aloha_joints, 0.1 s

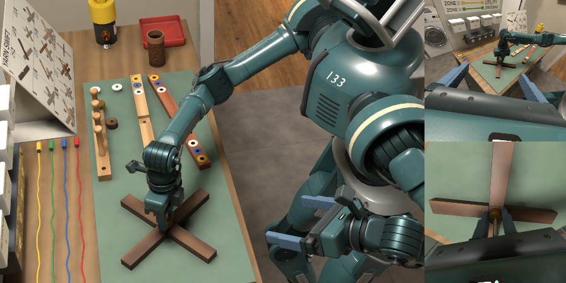R joints 65 -5 -68 62 -124 97 91, 497 66 49, 0 0 -100, -52 -85 0, 27. L joints -41 51 79 132 125 -74 142, 297 345 330, 64 -66 -39, -75 -66 -12, 110. Torso joints 439. Base. Camera 582 1043 1221, -14 -71 -69, -98 20 0
[-0.712, 0.889, 1.377, 2.306, 2.185, -1.297, 2.474, 1.00, 1.132, -0.088, -1.191, 1.074, -2.157, 1.694, 1.587, 0.24, 0.439, 0.000, 0.000, 0.000]

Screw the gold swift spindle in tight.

[-0.712, 0.891, 1.375, 2.303, 2.184, -1.297, 2.472, 1.00, 1.101, -0.111, -1.142, 1.057, -2.210, 1.722, 2.037, 0.00, 0.439, 0.000, 0.000, 0.000]
